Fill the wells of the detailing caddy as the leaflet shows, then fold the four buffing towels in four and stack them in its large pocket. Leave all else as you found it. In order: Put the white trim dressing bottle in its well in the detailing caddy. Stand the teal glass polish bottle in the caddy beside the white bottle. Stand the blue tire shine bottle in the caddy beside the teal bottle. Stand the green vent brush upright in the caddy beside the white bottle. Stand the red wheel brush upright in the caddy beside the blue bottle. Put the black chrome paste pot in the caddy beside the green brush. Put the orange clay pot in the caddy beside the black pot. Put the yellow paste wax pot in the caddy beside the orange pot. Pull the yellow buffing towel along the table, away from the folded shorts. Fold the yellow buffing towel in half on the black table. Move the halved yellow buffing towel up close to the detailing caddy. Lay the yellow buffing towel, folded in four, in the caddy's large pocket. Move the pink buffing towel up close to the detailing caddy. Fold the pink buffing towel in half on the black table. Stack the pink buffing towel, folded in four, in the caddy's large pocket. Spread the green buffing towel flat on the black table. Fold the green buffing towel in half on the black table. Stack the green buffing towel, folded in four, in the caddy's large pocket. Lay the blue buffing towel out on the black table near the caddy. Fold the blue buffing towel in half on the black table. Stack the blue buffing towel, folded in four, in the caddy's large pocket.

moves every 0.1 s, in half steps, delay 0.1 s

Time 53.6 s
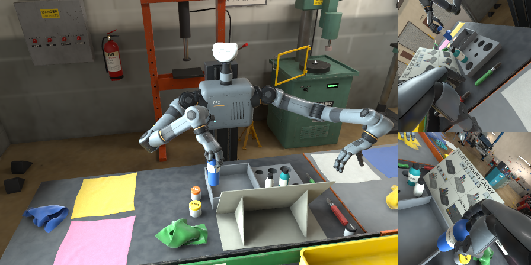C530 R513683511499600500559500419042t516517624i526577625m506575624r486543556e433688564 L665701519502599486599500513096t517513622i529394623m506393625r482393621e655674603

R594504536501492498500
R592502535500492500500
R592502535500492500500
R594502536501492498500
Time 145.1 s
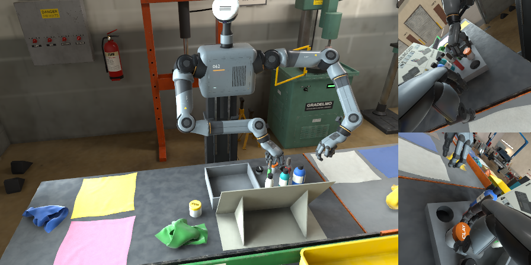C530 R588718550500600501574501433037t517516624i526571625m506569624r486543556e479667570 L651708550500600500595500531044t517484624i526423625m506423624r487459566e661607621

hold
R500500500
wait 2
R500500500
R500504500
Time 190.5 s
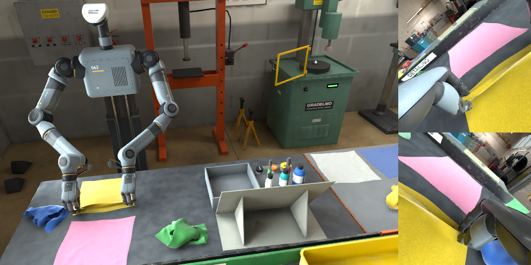C530 R354734495500600499514499401002t517534624i524552625m506554625r487540567e291661582 L410734504500600500487500599002t517466624i524447625m506448625r487459566e454665604

Rt500503499m500494500 Lt501491497m500503498
Rt501509497i500495498m500496498 Lt502480493i499511496m500508495r500500498
Rt502520493i499489496m500492495r500500498 Lt503470488i499515494m500513493r500500497
Rt504530489i499485494m500489493r500500497 Lt504468487i499516493m500514493
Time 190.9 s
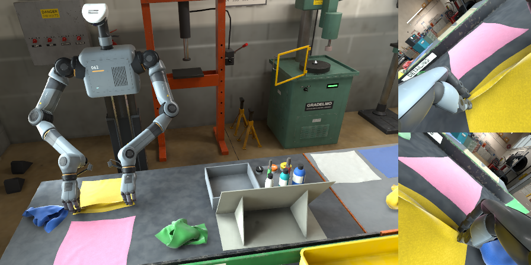C530 R354734495500600499514499401000t516534625i524550625m506551626r487540567e291661582 L410734504500600500487500599000t517465625i524450625m506450624r487459566e454665604

Rt504532487i499484493m500487493 Lr500500497
Rr500500497 Lr500500497
Rr500500497
Lr500500497
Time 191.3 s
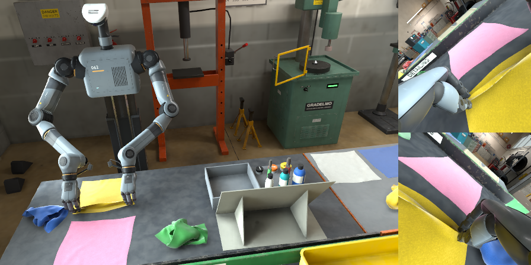C530 R354734495500600499514499401000t516535625i524550625m506551625r487540564e291661582 L410734504500600500487500599000t517465625i524450625m506451624r487459562e454665604

Rr500500497
Lr500499497
Rr500500497
Rr500501498 Lr500499498
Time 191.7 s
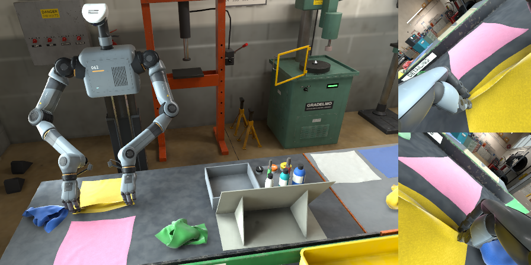C530 R354734495500600499514499401000t516535625i524550625m506551625r487540560e291661582 L410734504500600500487500599000t517465625i524450625m506451624r487459558e454665604

Rr500501498 Lr500499498
hold
Rr500501499
hold
Rr500501499
Rr500501499
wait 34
R497502500 L503502502
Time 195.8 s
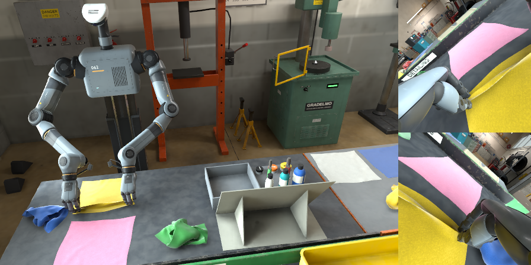C530 R354734495500600499514499401000t516535625i524550625m506551625r486543556e291661582 L410734504500600500487500599000t517465625i524450625m506451624r486457556e454665604

R498496503498500499500 L502496504498500499500
R498484506496500499500 L501484506494500498500
R495472509490500500500 L500470510491500498500
R496464515488500498500m500488493 L499464514490500500500
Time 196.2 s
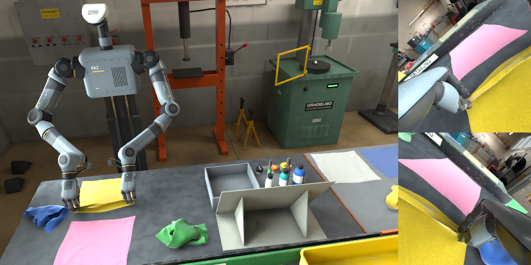C530 R354731496501600497514497401000t516535624i524550625m506550625r486543556e289661583 L410732505501600497487503599000t517464625i524450625m506451624r486457556e455666605

R497466520488500498500 L499466520488500498500
R496468525486500499500e473498527 L498466524485500496500
R495472532483500499500e471500536 L496470530484500498500
R493476538481500498500e472504544 L496474537481500498500
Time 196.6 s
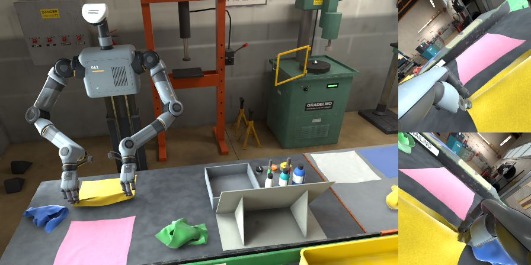C530 R353724500502599487514487402000t516535624i524550625m506550625r486543556e284661589 L410724509502599487487513598000t517464625i524450625m506451624r486457556e459667611

R493480541480500497500e476506550 L495478542480500497500
R492486545480500497500e479508555 L495484545480500497500
R491492547477500497500e482510557 L494490546478500498500e514508547
R492500545477500497500 L494498546477500497500e511508547
